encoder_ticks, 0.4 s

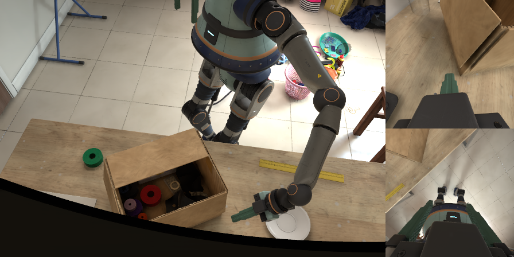R joints 136 7 -87 90 -44 97 -93, 282 32 1251, 0 0 -100, 0 -100 0, 80. L joints 44 76 -66 54 141 -53 -70, 472 560 882, 55 -37 -75, -40 -90 16, 0. Torso joints 392. Camera 806 759 1860, -36 -46 -81, -80 60 1
3591,2127,1058,3073,1544,3151,993,80,2552,2914,1292,2658,3647,1444,1254,0,392

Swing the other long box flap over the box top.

3591,2126,1058,3071,1543,3152,993,80,2516,2952,1279,2812,3626,1575,1337,0,392
